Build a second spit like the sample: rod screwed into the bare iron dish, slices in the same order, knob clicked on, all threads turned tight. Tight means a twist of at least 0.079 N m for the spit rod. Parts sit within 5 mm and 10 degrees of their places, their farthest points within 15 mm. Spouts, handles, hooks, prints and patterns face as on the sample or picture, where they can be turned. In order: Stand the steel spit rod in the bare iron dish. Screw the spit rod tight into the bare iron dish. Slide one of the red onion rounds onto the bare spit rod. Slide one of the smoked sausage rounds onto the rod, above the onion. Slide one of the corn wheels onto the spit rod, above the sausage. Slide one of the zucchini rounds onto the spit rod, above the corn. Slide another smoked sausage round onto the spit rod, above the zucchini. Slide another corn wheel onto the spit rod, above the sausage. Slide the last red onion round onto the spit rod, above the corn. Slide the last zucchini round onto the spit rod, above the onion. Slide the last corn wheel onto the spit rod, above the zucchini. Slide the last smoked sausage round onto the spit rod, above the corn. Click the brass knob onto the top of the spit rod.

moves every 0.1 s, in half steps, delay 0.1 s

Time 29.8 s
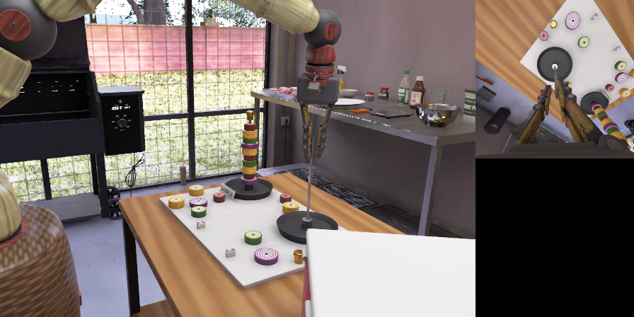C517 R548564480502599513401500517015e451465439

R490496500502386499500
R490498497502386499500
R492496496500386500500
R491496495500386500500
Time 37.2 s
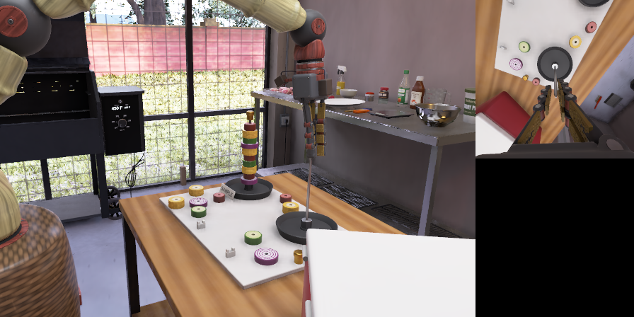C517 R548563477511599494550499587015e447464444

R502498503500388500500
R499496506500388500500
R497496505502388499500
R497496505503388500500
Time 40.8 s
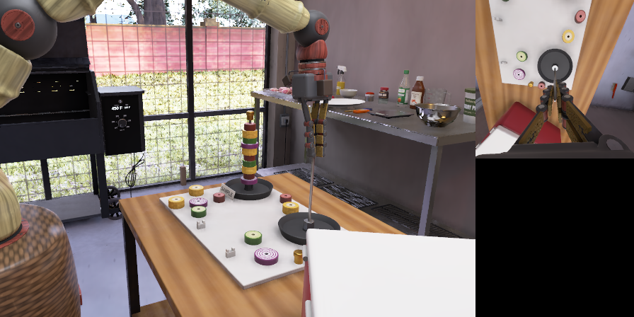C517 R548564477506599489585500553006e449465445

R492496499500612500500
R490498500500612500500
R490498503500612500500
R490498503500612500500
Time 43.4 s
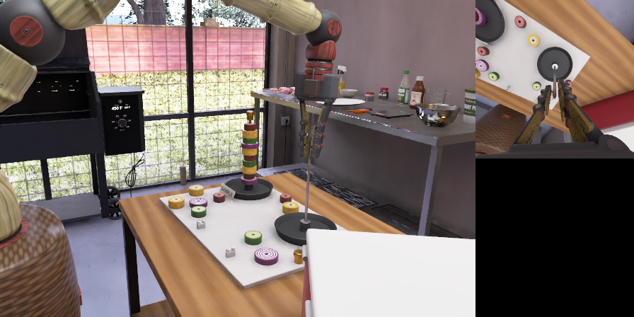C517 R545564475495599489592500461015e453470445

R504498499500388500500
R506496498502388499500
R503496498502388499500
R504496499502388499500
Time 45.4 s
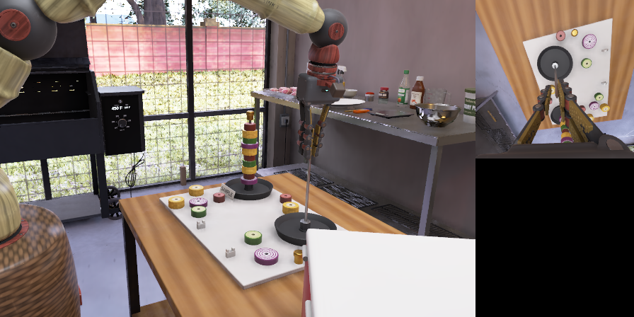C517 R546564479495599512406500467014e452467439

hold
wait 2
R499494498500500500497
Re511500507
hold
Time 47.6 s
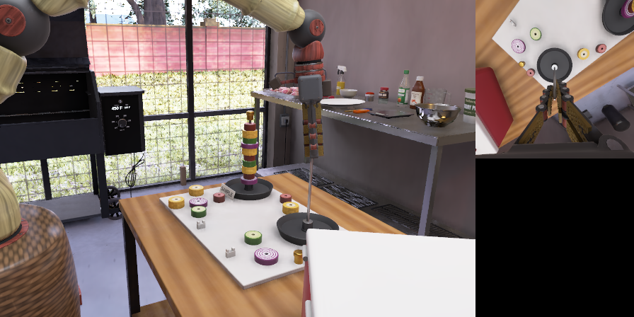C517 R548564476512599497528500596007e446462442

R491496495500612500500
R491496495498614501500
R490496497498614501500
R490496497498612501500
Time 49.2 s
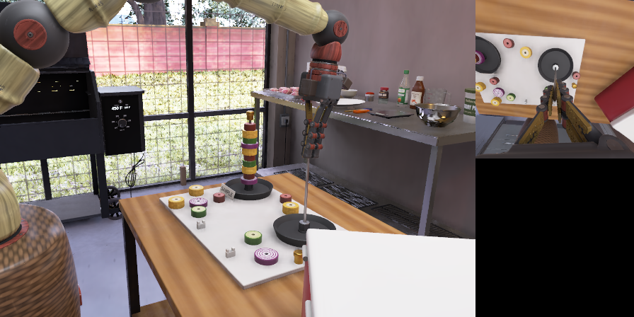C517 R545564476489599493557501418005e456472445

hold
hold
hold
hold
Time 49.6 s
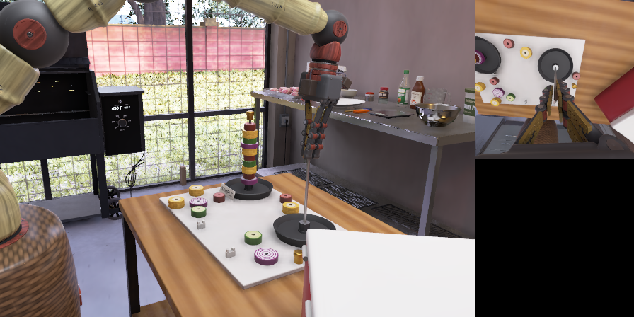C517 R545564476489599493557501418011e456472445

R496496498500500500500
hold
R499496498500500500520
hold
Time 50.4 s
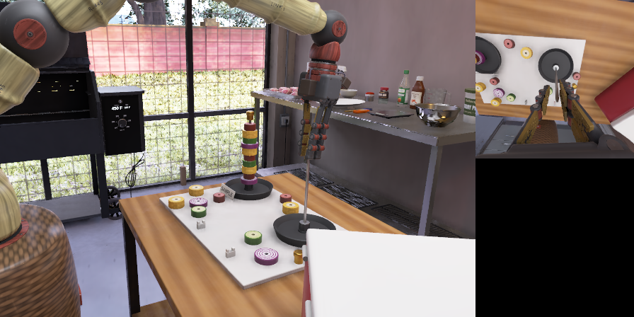C517 R545564476489599493557500418024e455471445

hold
hold
R498498497500498500500
R498498494497488502500
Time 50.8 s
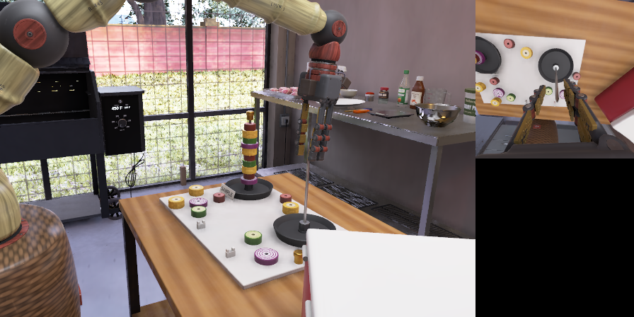C517 R545564476489599493557500418042e455471445

R498498491493476508500
R499500493489458511500
R501506494484442515500
R500514500480434516500
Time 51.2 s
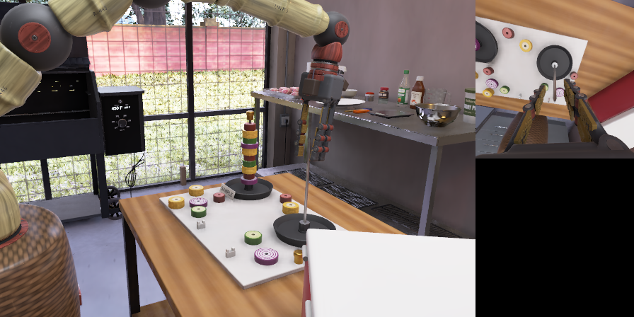C517 R545564475486598486571500429042e458475447

R500522503477432513500
R497532505478430507500
R495538504481430505500
R494544502488432501500
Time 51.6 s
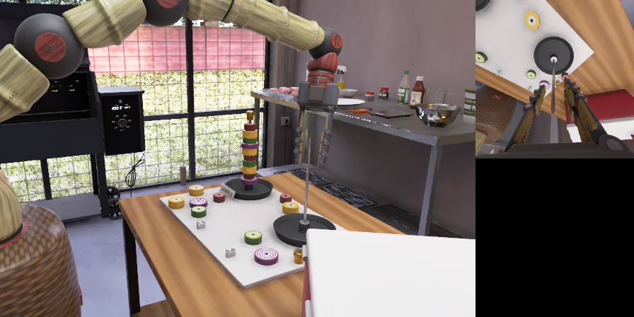C517 R546570476489593464596500472042e460482455

R497550502496438498500
R494566499500454497500
R496580498502472499500
R498594494503486500500
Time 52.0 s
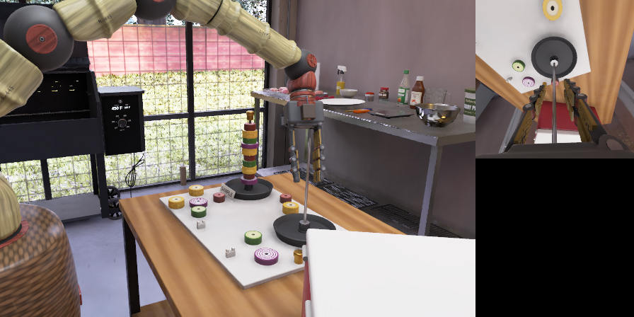C517 R545581477507590458599500516042e454479458

R499596496
R495582494500500500500
R496558495500500497460
R496542495502500499460
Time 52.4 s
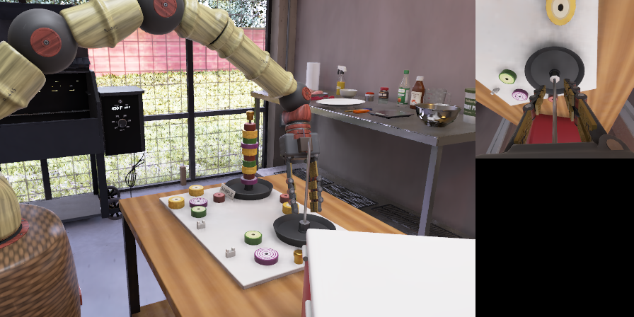C517 R545601477509590458597501523042e458486460

R498528497502500499460
R499514498
hold
R499498498500500500463
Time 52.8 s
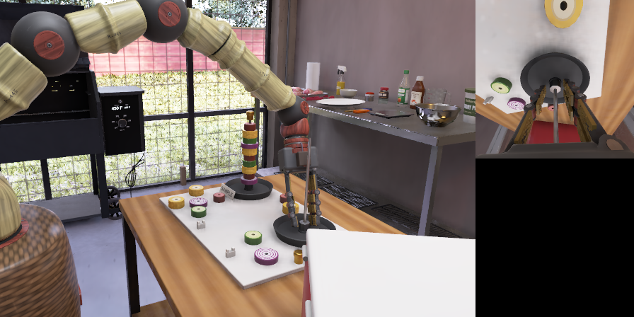C517 R544609476510591459597500523037e459490461

hold
hold
hold
hold
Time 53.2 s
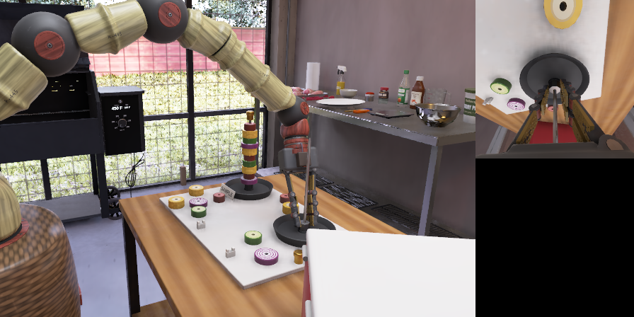C517 R545609476510591459597500523026e459490461

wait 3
R496498495
hold
hold
R499502496500520500500
R500504497500540500500
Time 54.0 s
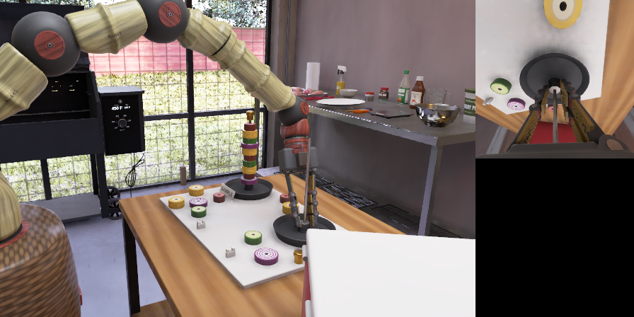C517 R545609476510591459597500523025e459490461

R503504500500550500500
R503504500500550500500
R500504497500550500500
R499504496500548500500
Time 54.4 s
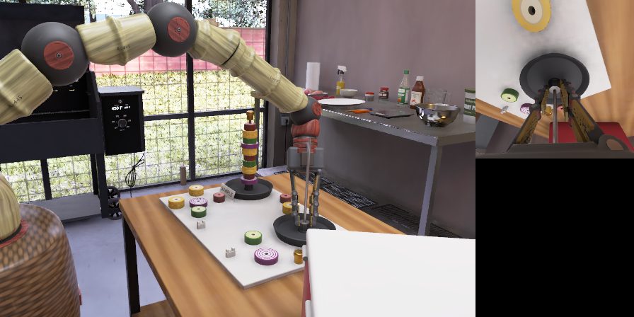C517 R545609477496591458600500491025e465498462

R499504496500534500500
R496504495500520500500
hold
hold
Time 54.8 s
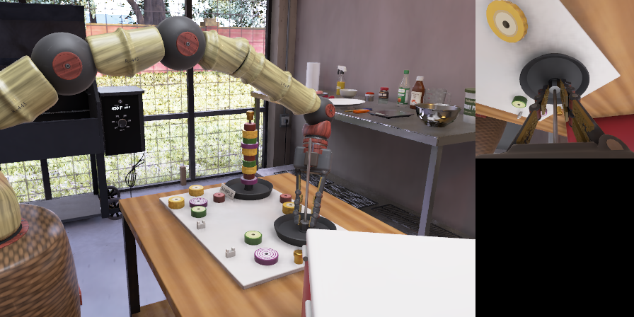C517 R546609477486591460595500467025e468503461

hold
R498500497500504500510
R498496497500504500511
hold
hold
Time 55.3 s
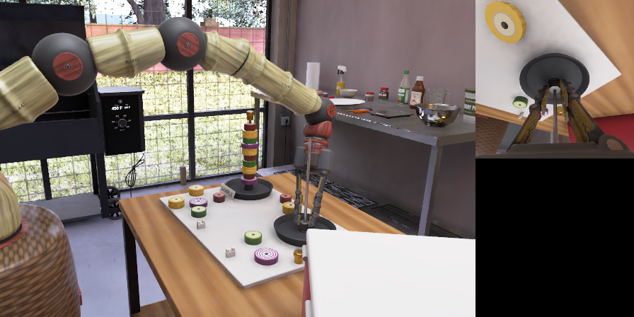C517 R546609477486591460594500466026e469504461

R496494498
R498492501500500500506
R505488519
R511484543500498500500
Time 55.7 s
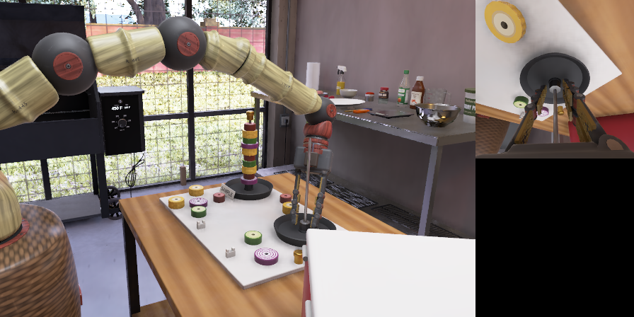C517 R545609477485590460594500465040e469504461

R501480566500492500500
R483480575500486500533
R450480565500474500500
R425484544502462499500
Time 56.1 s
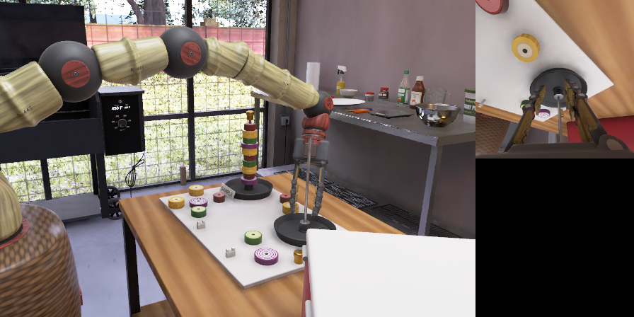C517 R546606490487590459596500470046e467508468

R420484512502456499500
R431488481500456500500
R448492447501456502500
R459494423501456502500
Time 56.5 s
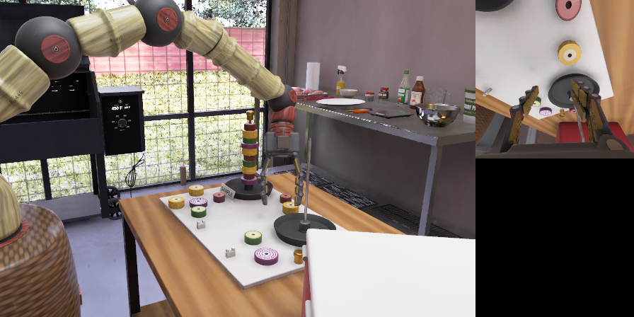C517 R530603494501590457600499501076e454489470

R467492404501458502500
R473492394501460502500
R479492389500462500500
R482494390500462500500
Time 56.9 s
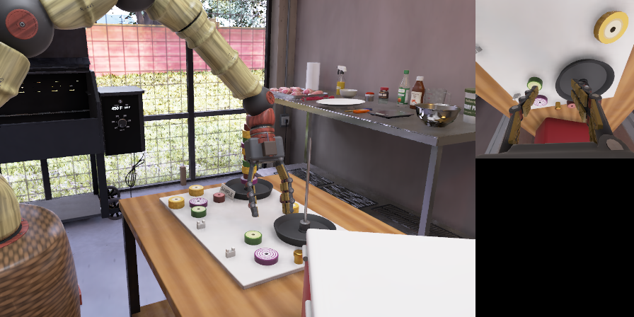C517 R523603475514591460594499533075e445473458

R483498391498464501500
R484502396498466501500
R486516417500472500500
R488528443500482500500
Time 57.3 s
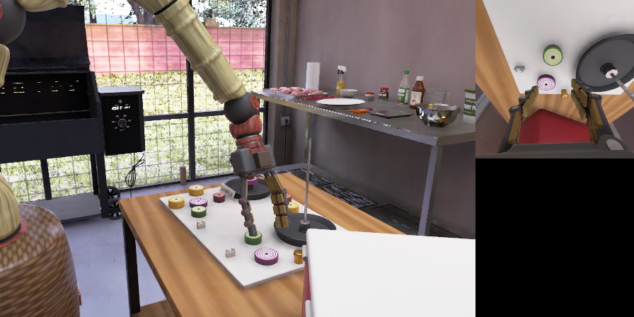C517 R520603452525591466582500557075e438463445

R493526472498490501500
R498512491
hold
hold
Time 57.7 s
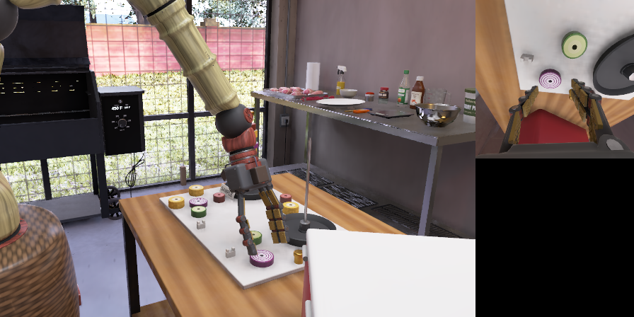C517 R518608445527591468576500565076e439464441

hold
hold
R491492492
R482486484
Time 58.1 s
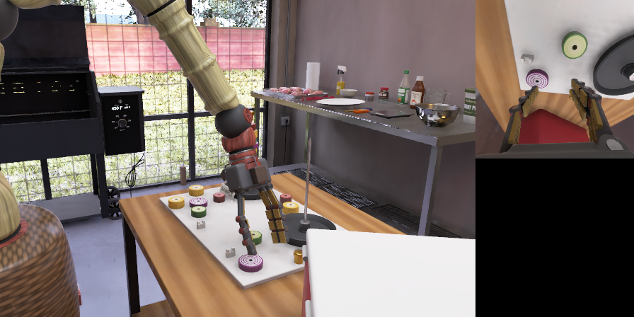C517 R518608445527591468576500565075e438464441

R469482474
R461486470
R466500473
R479512483
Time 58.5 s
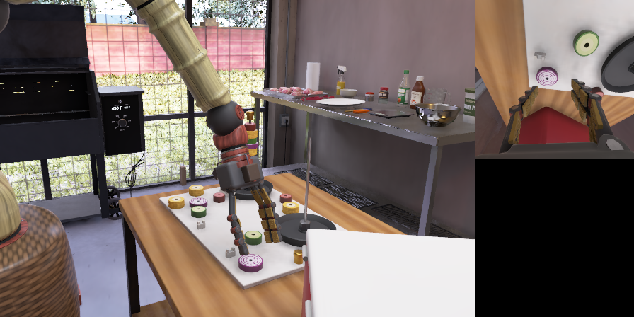C517 R512605440528591468576500565075e434460438

R491512492
R496508498
R499502498
hold
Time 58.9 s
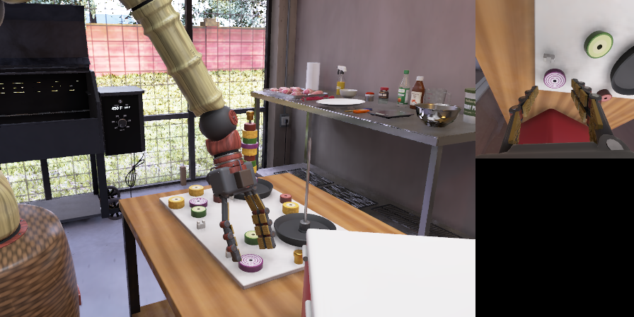C517 R510608438527591468576500565075e434461437

hold
hold
hold
hold
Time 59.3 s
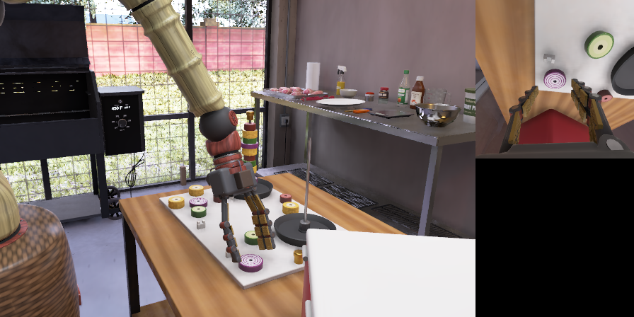C517 R510608438527591468576500565075e434461437

hold
R498496501
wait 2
R499498498
hold
R499502498
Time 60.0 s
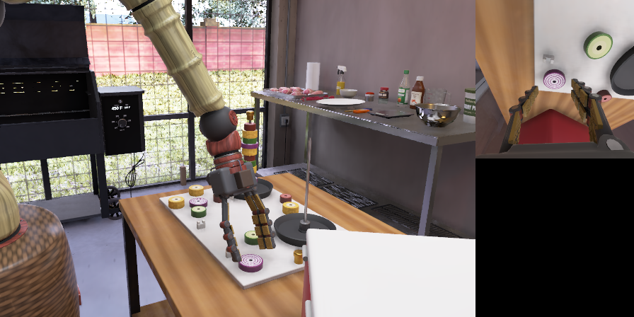C517 R510608438527591468576500565075e434461438

R499510498
R499518498500500500471
R497518500
R496512498
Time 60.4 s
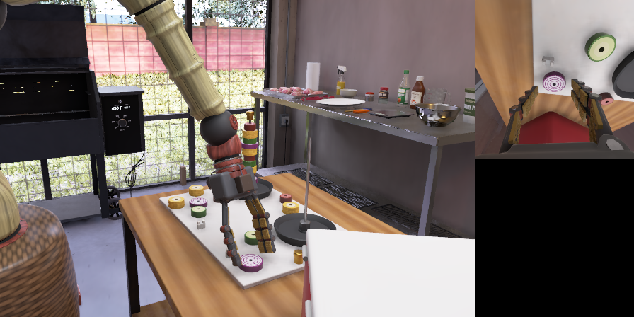C517 R510611438527591468576500565075e435462438

R496504498
hold
hold
hold
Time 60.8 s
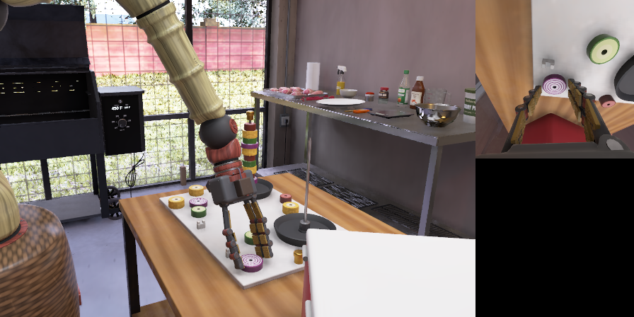C517 R510613438527591468576500565057e436464439

R499498498
hold
hold
R499476498
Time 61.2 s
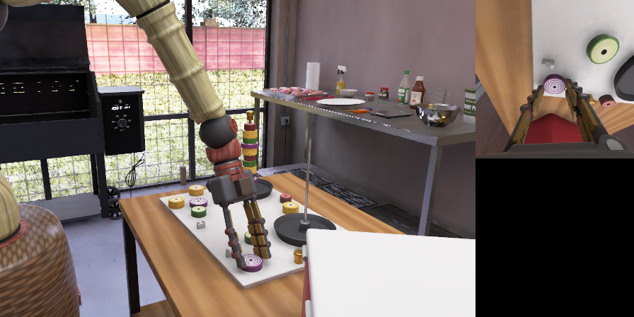C517 R510612438527591468576500565049e436463439

R501448502
R510418510
R518404519
R528400529
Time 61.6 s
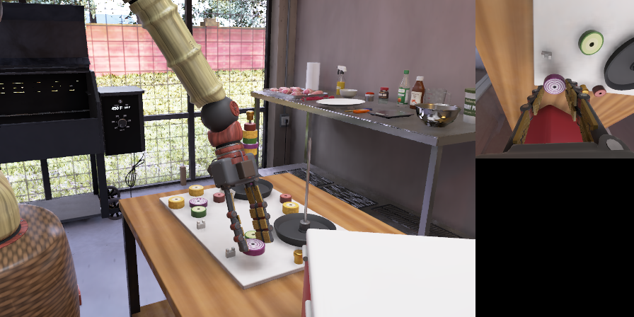C517 R511600440528591468576500565049e431458437

R535404538
R542404543
R541406542
R539404540
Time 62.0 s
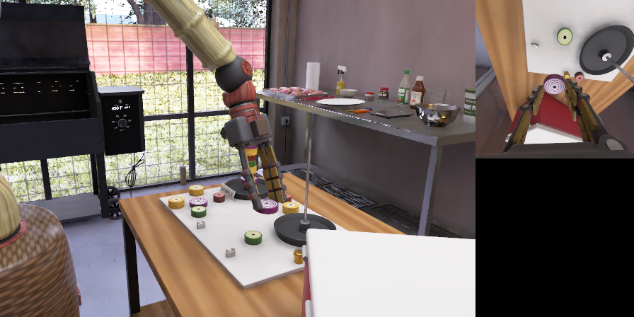C517 R519580448527591468576500565049e426452437

R537404540
R538404541
R538406541
R539408540
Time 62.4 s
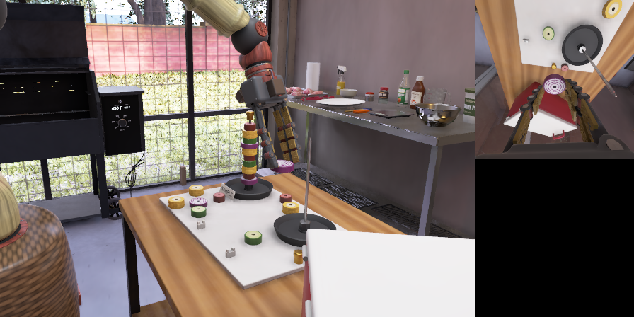C517 R527560457527591468576500565049e425449438

R541410542
R547422550
R552442553
R552478553
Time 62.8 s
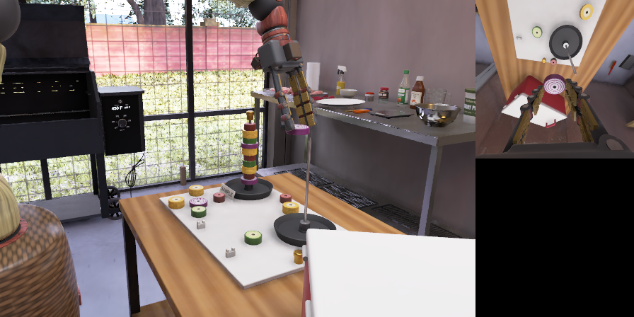C517 R537542468527591468576500565049e428450442

R546506548
R528512529
R509504508
R499496496
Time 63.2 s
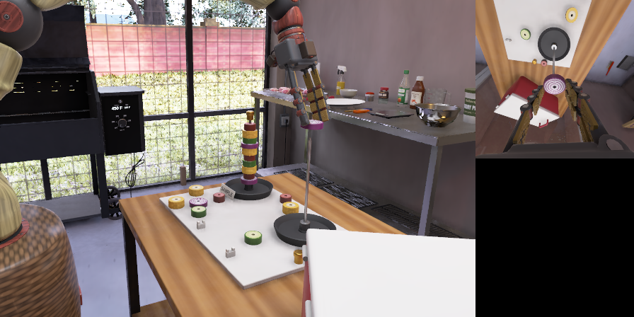C517 R546543477526591467576501564049e437457448

hold
hold
hold
Re511498507
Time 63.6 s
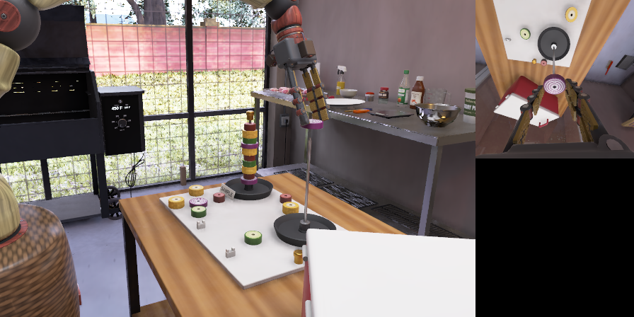C517 R545543476527591468576500565049e436457448

hold
R495504497
R492520496
R492530496
